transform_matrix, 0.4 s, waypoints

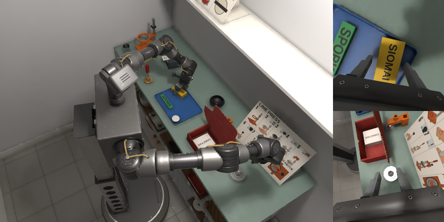R 682 -185 260, -15 47 -87, 95 31 0, 39. L 457 500 36, -14 22 -96, 83 55 0, 79. Base. Camera 129 -714 1531, 11 57 -81, 98 -19 0
right matrix: -0.269 0.951 -0.152 0.682 0.830 0.309 0.465 -0.185 0.489 -0.001 -0.872 0.260; gripper: 0.039
left matrix: -0.532 0.835 -0.143 0.457 0.805 0.551 0.221 0.500 0.264 0.002 -0.965 0.036; gripper: 0.079
base: 0.000 0.000 0.000

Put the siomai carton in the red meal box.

right matrix: -0.256 0.956 -0.145 0.681 0.835 0.295 0.465 -0.186 0.488 -0.002 -0.873 0.260
left matrix: -0.532 0.835 -0.140 0.456 0.805 0.550 0.222 0.501 0.262 0.006 -0.965 0.027
